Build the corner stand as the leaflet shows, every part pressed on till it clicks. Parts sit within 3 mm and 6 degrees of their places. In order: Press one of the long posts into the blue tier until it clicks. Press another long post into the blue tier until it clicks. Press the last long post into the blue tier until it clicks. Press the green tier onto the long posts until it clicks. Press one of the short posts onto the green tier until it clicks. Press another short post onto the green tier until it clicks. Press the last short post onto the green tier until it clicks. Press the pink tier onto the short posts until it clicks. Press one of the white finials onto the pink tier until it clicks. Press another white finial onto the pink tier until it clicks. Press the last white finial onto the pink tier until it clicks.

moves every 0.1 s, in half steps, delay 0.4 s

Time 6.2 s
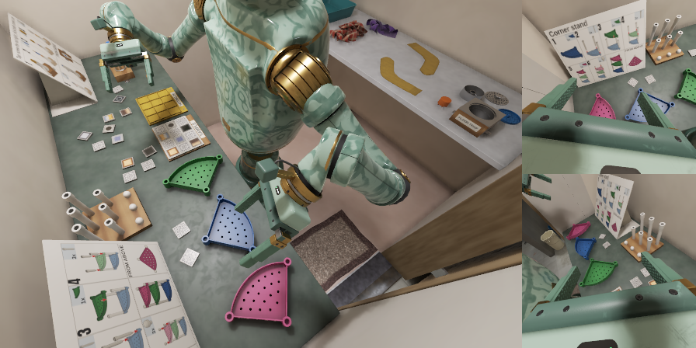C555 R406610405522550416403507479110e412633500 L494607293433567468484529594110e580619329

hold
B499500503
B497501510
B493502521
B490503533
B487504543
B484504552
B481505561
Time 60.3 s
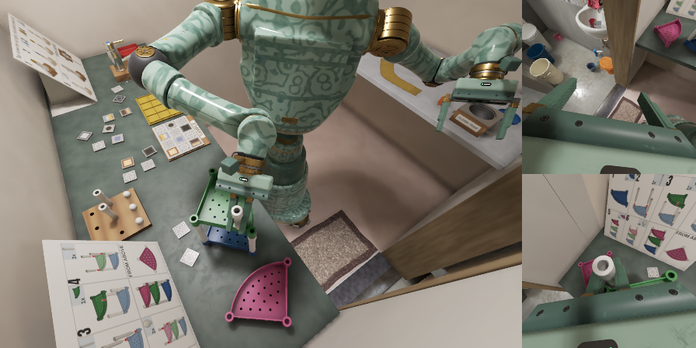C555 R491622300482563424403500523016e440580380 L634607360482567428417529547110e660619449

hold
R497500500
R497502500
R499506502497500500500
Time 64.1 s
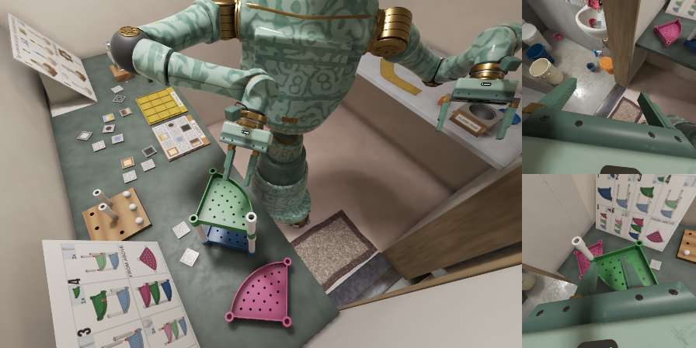C555 R485618329475561425405500532040e430573386 L634607360482567428417529547110e660619449

R400550510500516500500
R400552508502514501500
R400550505500514500500
R399550502500514500500e471514551
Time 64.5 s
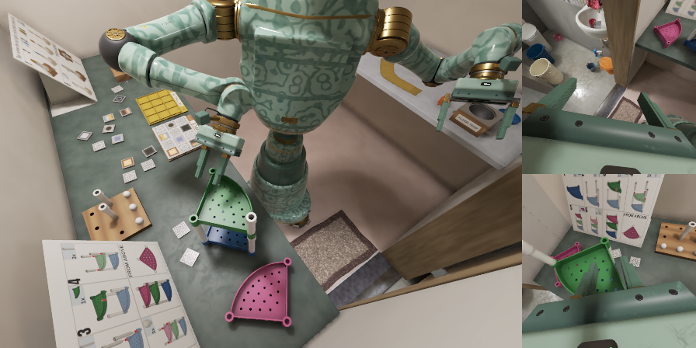C555 R465628335466562429410500543040e417579396 L633607360482567428417529548110e660619449

R401550500500514500500e474508546
R401550500501514498500
R401550500501514498500
R401548500500514500500
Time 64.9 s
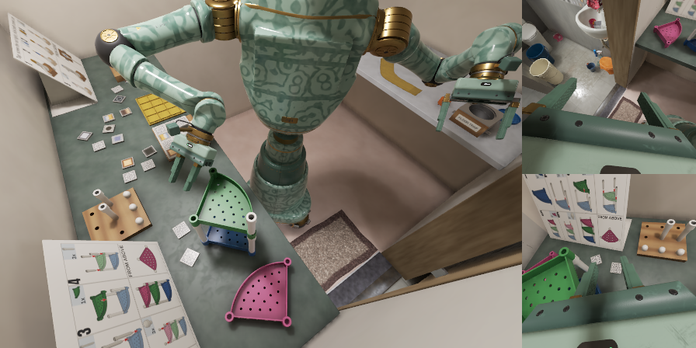C555 R444639337459562433415500553040e407584409 L633607360482567428417529547110e660619449

R401550500500514500500
R401550500500514500500
R401550500500514500500
R405548501500514500500
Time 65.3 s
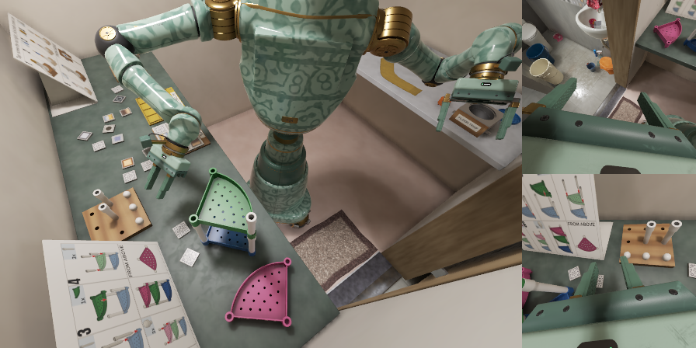C555 R423649337453563438421501561040e403586418 L633607360482567428417529547110e660619449

R416540500500512500500e501506498
R432534500500510500500
R462518499500506500500
R487506500
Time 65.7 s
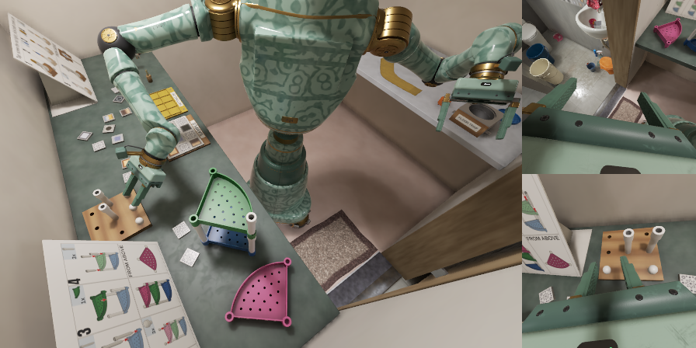C555 R402660337447563443428501569040e401589423 L633607360482567428417529547110e660619449

hold
hold
hold
hold
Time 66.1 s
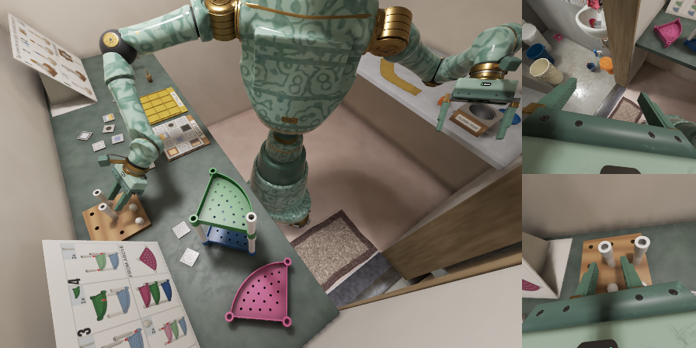C555 R388667337443563447433501574040e401591422 L633607360482567428417529547110e660619449

R487514487
R475530474
R467538467
R469536469
R475528477
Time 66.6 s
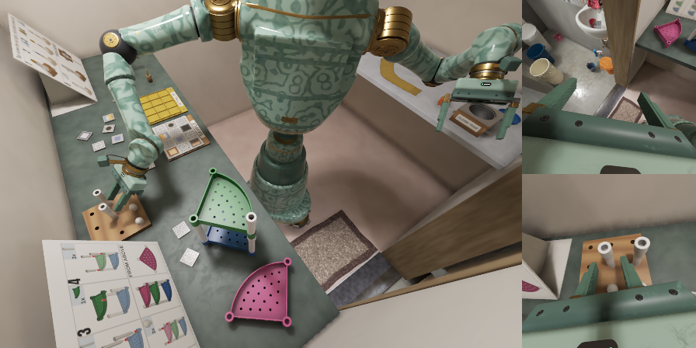C555 R388667337443563448433501574040e402591422 L633607360482567428417529547110e660619449

R483518486
R492508494
hold
hold
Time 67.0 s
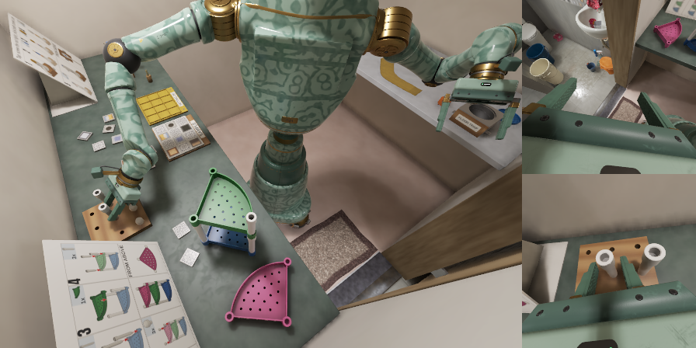C555 R382673331443563448433501574040e405595416 L633607359482567428417529547110e660619449

R499498502500500500460
hold
hold
hold
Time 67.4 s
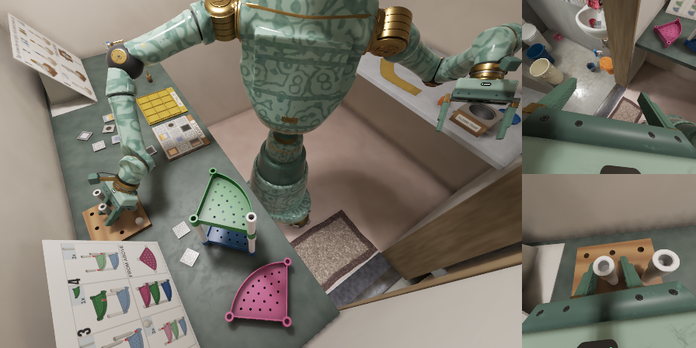C555 R380676329443563447433501574040e406596414 L633607360482567428417529547110e660619449

hold
hold
R502484501
R503464500
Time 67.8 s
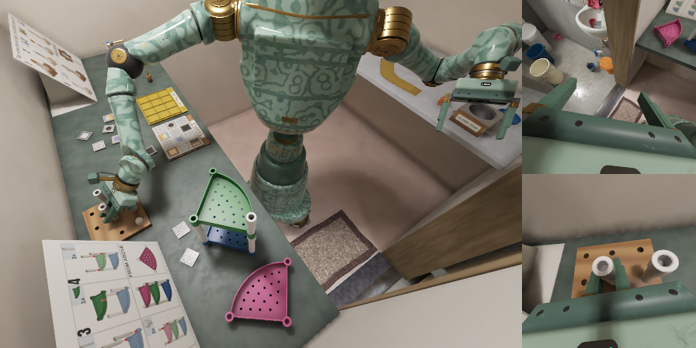C555 R379676329443563447433501574017e406596414 L633607360482567428417529547110e660619449

R510442498500498500500
R524430494500496500500
R553430487500492500500
R583436478500488500500e498470496
R598440473500486500500e507474480
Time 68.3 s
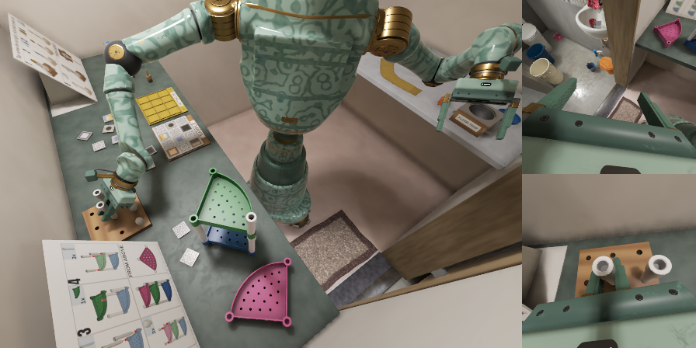C555 R380671329443563447433501574017e405594415 L633607360482567428417529547110e660619449

R601442472500486500500
R601442472500486500500
R603442474500486500500
R603442474500486500500
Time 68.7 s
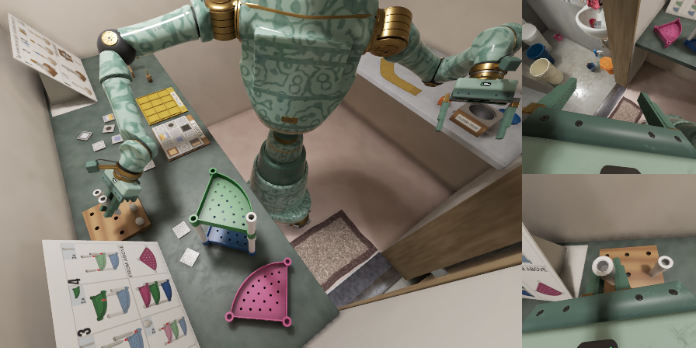C555 R393657326446563444428501569017e403588417 L633607360482567428417529547110e660619449

R601442472500486500500
R600442474500486500500e527472458
R600442474500486500500e532470456
R600442474500486500500e534470456
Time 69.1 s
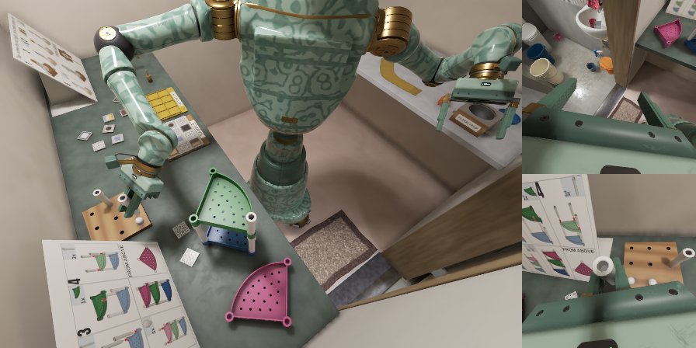C555 R414645320452563439421501562017e406584412 L633607360482567428417529547110e660619449

R600444474500486500500
R599446475500486500500
R590450479500486500500
R565480484500490500500
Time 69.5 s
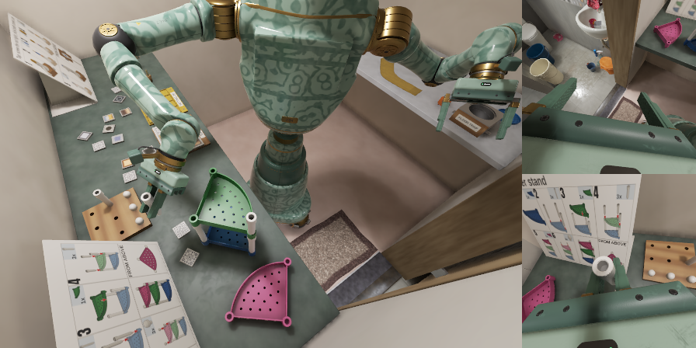C555 R435633314459563434415500553017e411579404 L633607360482567428417529547110e660619449

R539510491
R517518496498498499500
hold
hold
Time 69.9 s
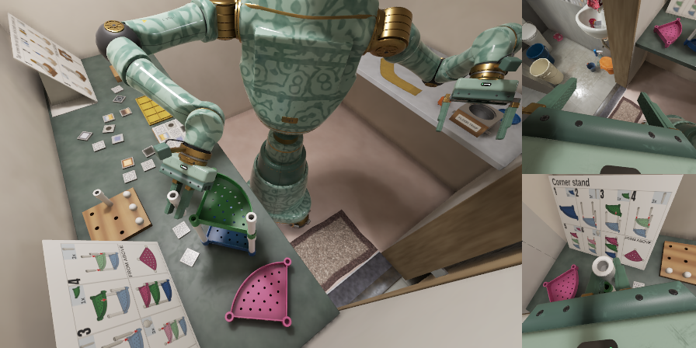C555 R454623310465563431411500545017e419574395 L633607360482567428417529547110e660619449

hold
R500500500
R500504500
R500506503501500498500
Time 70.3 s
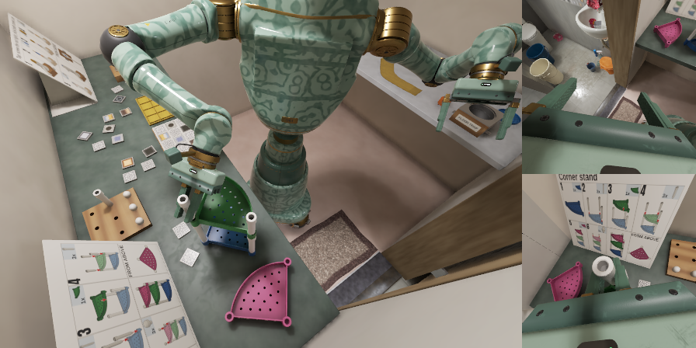C555 R458625308466563430410501544016e422575392 L633607360482567428417529547110e660619449

R500510503
R500514503
R500518500
R500520500
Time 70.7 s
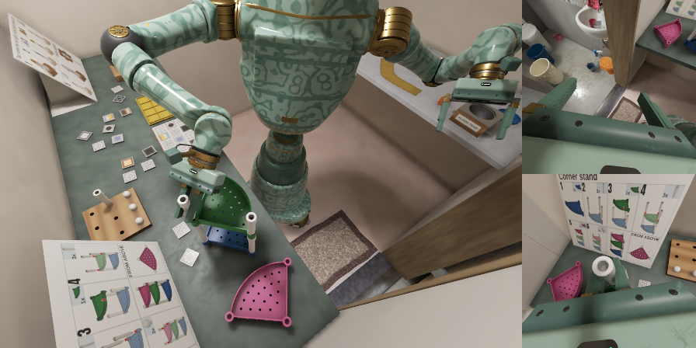C555 R458626308466563430410501544016e422575392 L633607360482567428417529547110e660619449

R502522501
R502524501
R500526503
R499528502
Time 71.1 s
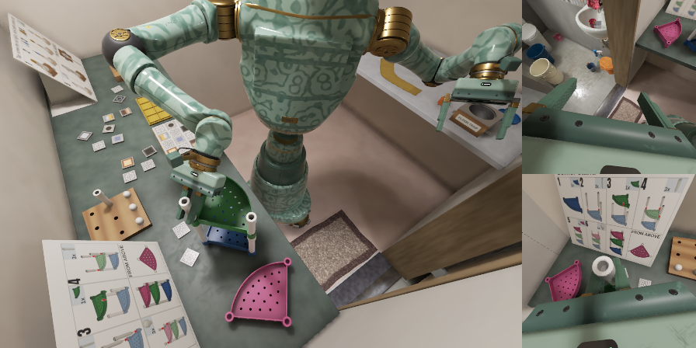C555 R458629309467563430410501544016e422576392 L633607360482567428417529547110e660619449

R500530500
R502530501
hold
hold
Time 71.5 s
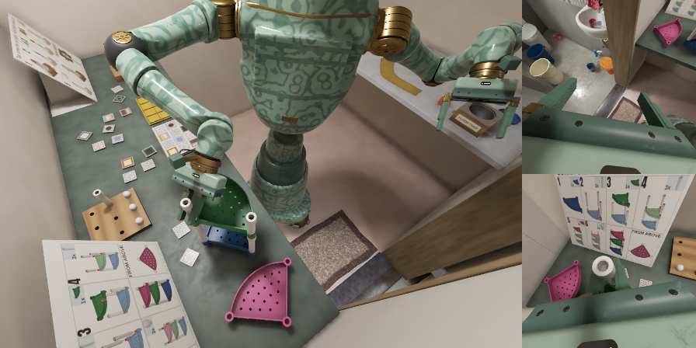C555 R458630309466562429410501544016e423578391 L634607360482567428417529547110e660619449

R500516500
R500504500
R500500500
R502500501503500500523
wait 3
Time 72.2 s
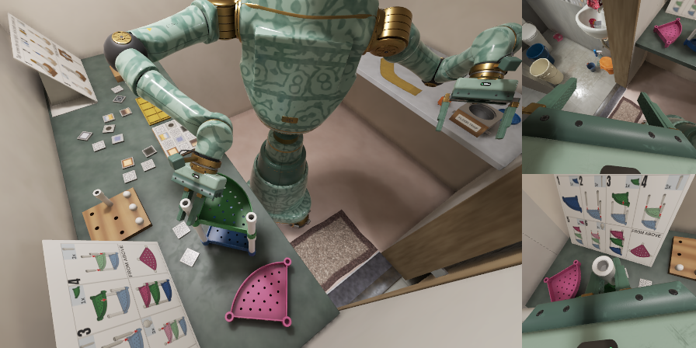C555 R458631309466562430410501544016e422578391 L633607360482567428417529547110e660619449

R499494502
R502472507
R506446518
R510424535
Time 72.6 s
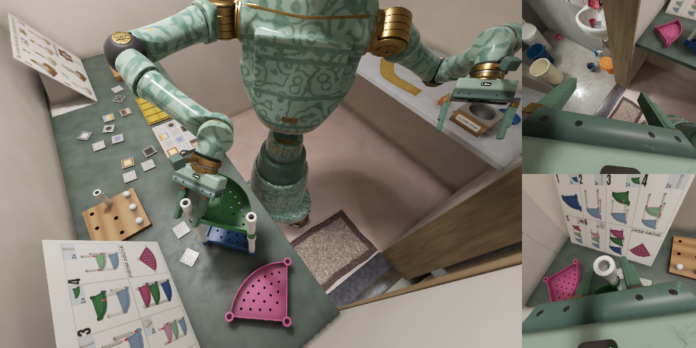C555 R458631309466563430410500544039e423578391 L634607360482567428417529547110e660619449

R512418551
R510444579500502500500
R502482601500504500500e472474534 Le498500499
R483516605500504500500
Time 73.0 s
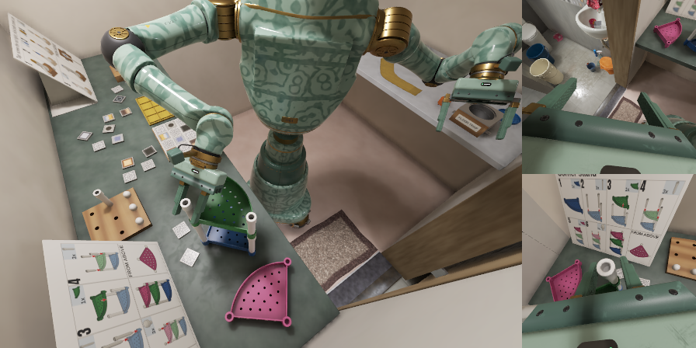C555 R459625310466563430410500544039e422575392 L633607359482567428417529547110e660619449

R460534594500504500500
R436550574501506498500
R418558554503506500500
R408562538502506501500
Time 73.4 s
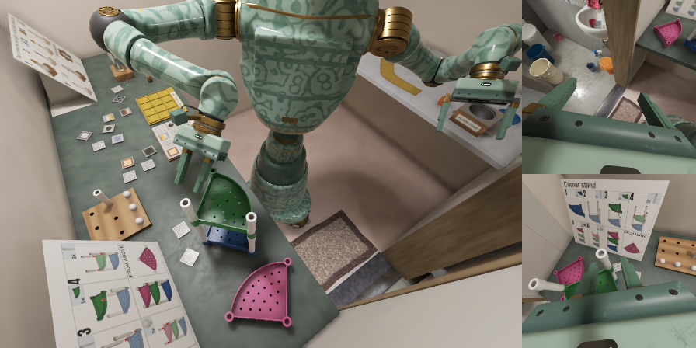C555 R461614325466563430410501544039e417568398 L633607360482567428417529548110e660619449

R403562529
R403562523500504500500
R402560517500504500500
R402560512500504500500
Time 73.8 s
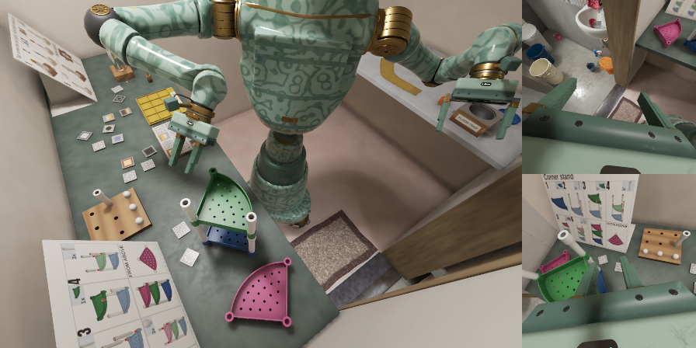C555 R449623341464563431412501547039e406573411 L633607360482567428417529548110e659619449

R401560509500504500500
R401560509500504500500
R401560509500504500500
R401560509
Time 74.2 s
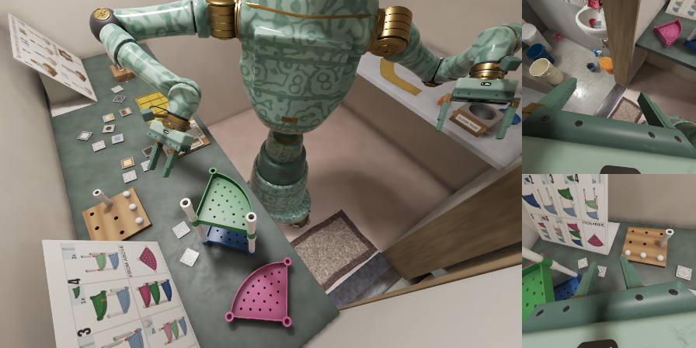C555 R429636346462563433413500550039e398581429 L633607360482567428417529547110e659619449

R403558507500504500500
R403558507
R406556507500504500500e500502497
R414550506
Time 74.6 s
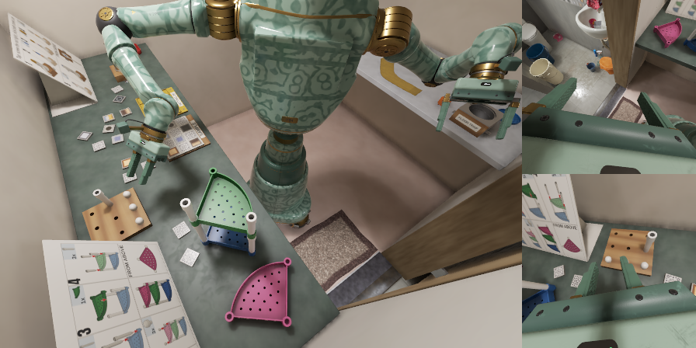C555 R408649348460563434415500552039e396584440 L633607360482567428417529547110e659619449

R431540502
R459526505500502500500
hold
R500498500
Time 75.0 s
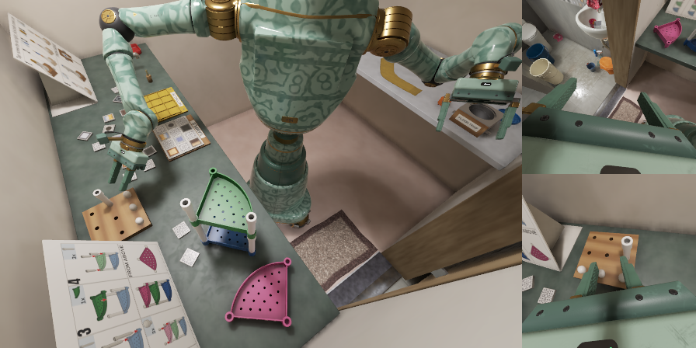C555 R387661349458563435416500554039e396586443 L633607360482567428417529548110e660619449

hold
hold
hold
R490514484
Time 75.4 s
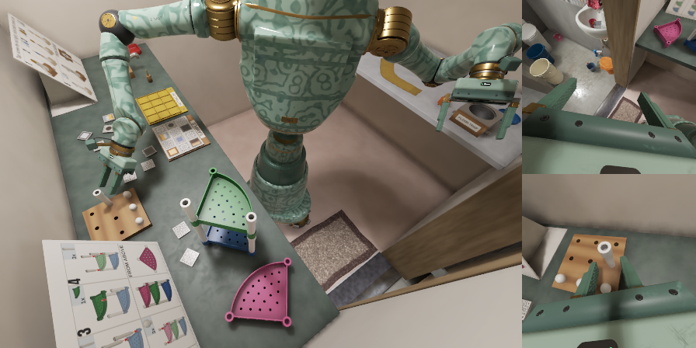C555 R378667350458563435416500555039e396586442 L633607360482567428417529547110e660620449

R480530468
R476538460
R477536462
R482528472
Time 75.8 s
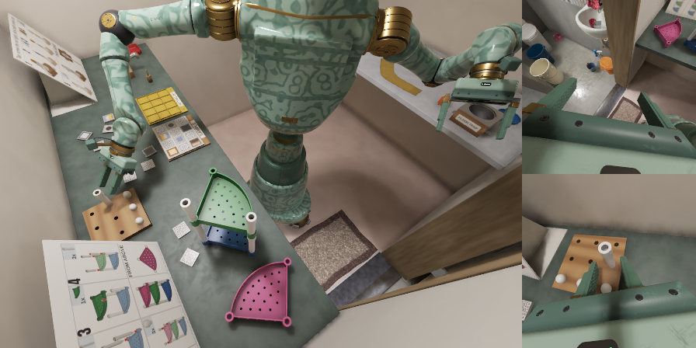C555 R378667350457563435417500555039e396586441 L633607360482567428417529547110e660620449

R488518483
R495508491
hold
hold
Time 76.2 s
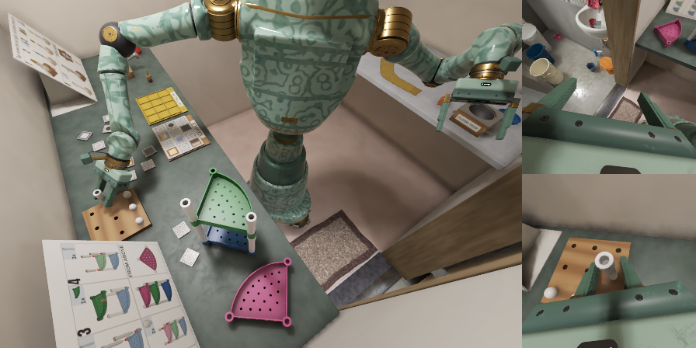C555 R373674342457563435417500555039e398590431 L633607359482567428417529547110e660620449

R499498502500500500460
hold
hold
hold
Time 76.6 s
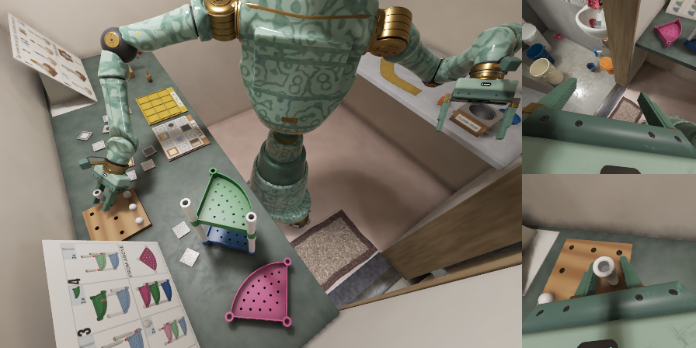C555 R372676340457563435417500555039e400592428 L633607360482567428417529547110e660620449

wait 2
R500484500
R503464500
R512442502500502500500
R526432503e488478539
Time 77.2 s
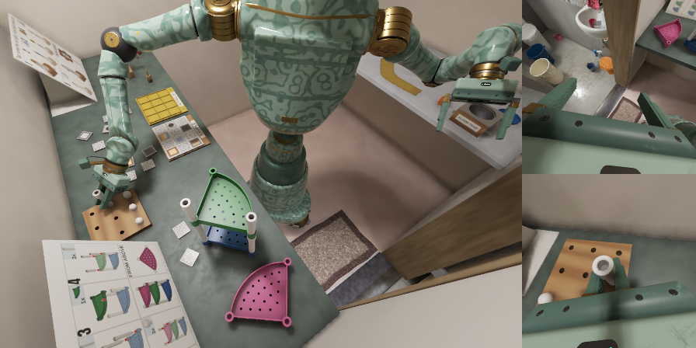C555 R372676340457563435417500555016e400592428 L633607360482567428417529547110e660620449

R559434505500502500500
R586442506500504500500
R603446505500506500500
R607448506500506500500
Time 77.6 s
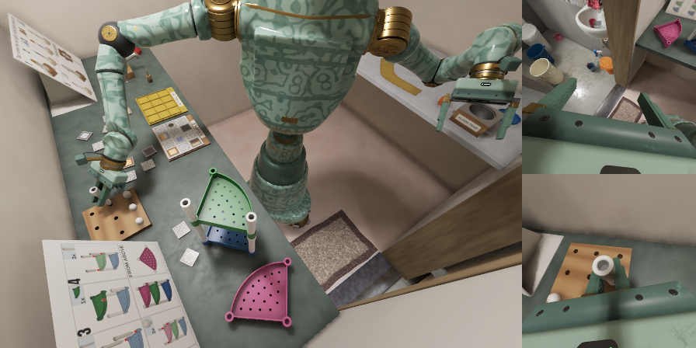C555 R372669340457563435417500556016e398588431 L633607360482567428417529547110e660620449

R607448506500506500500
R606448508500506500500
R606450508500506500500e510488456
R607450506500506500500
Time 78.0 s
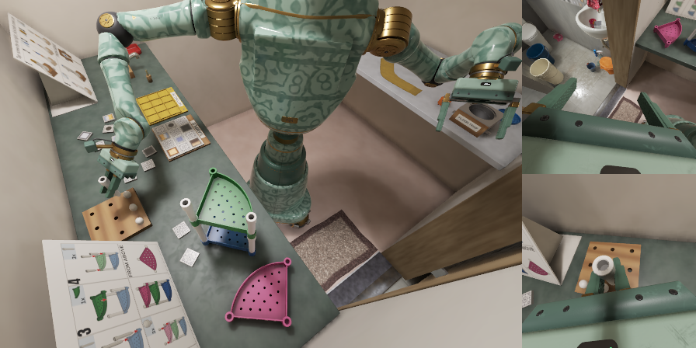C555 R388657341455563437418501558016e397585436 L633607360482567428417529547110e660620449

R605448505500506500500
R607448506500506500500
R607448506498506499500
R607450506498506499500e547474409
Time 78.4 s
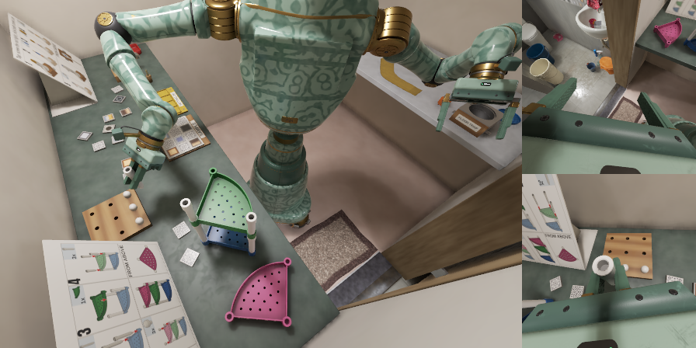C555 R410647343453563439421500561016e398584431 L633607360482567428417529547110e660619449

R607450506500506500500e557466404
R607448506500506500500e572452401
R604450506500506500500e584436406
R596458504500506500500e585432420 Le500500500
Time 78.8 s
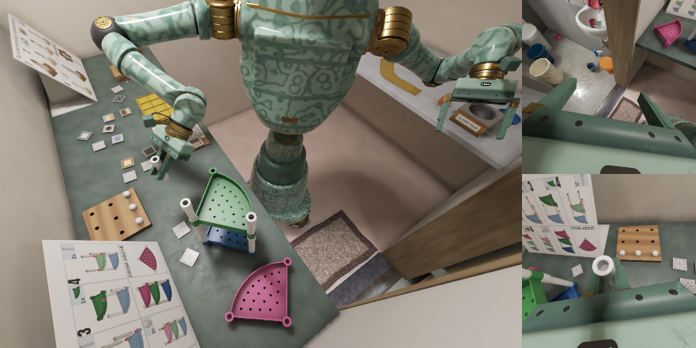C555 R432636344451563440423500564016e403581417 L633607360482567428417529547110e660619449

R570486504
R541514503500504500500
R517518501
hold
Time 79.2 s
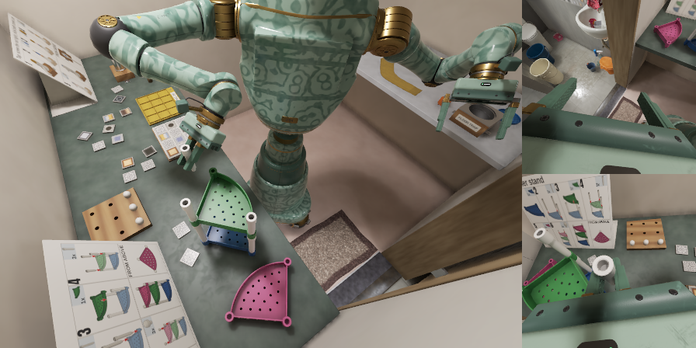C555 R454625346449563442425500567016e416572398 L633607360482567428417529547110e660619449

R502500501500500497500
hold
R500500500
hold
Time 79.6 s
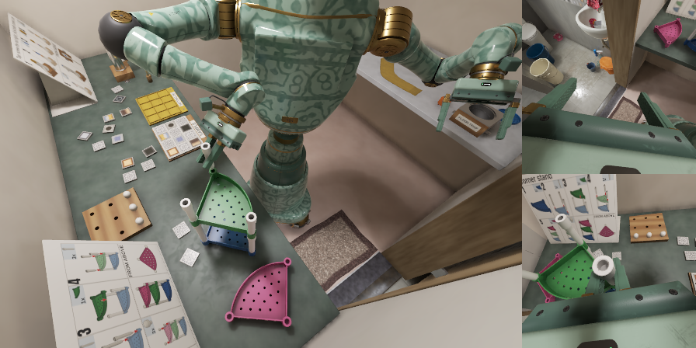C555 R464625346447563444427500569016e427567389 L633607360482567428417529547110e660619449

R500504500497500503500
R499508502496500505500
R500512500
R500514500
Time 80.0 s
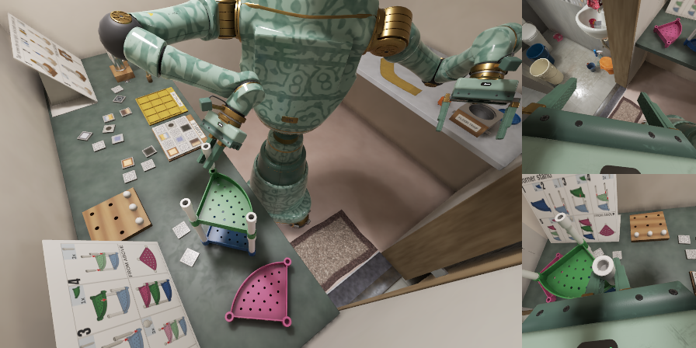C555 R464626346448564444427501569016e426567390 L633607360482567428417529547110e660619449

R500516500
R499520502
R499528502
R499532502
